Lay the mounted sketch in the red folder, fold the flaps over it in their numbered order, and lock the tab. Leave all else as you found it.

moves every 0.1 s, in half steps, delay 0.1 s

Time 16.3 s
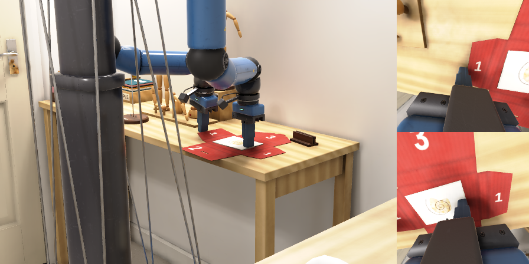C515 R536616651502600501559500419000e505541579 L502613690499598522554519418000e430540648

L510474488512488481500
L510472485510484490500
L513472485516486493500
L513478485521492494500
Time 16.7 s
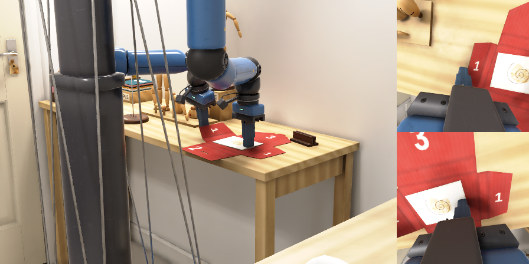C515 R536616651502600501559500419000e505541579 L503608688510594532563519425000e422541645

L512486489520496492500
L509496492512498492500
L510496488506500492500
L516492479500502492500
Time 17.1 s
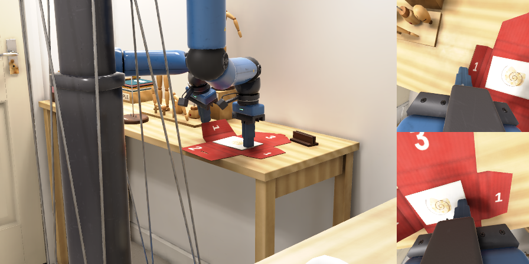C515 R536616651502600501559500419000e505541579 L505604686513588545568526431000e420541644

L524492473492504491500
L528492466486506488500
L531498463481508485500
L533506462477512484500
